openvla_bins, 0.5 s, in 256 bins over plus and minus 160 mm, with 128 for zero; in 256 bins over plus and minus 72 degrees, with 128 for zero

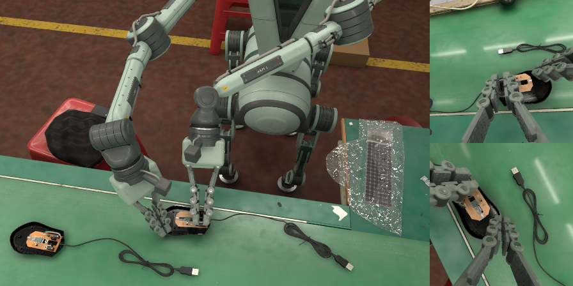R -113 178 777, 27 79 55, -73 54 -42, 2. L -28 151 764, -4 99 14, -100 -4 2, 8. Camera 756, 1 -60 -80

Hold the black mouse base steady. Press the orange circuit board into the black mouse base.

128 128 128 128 128 128 1 124 128 136 128 127 127 0
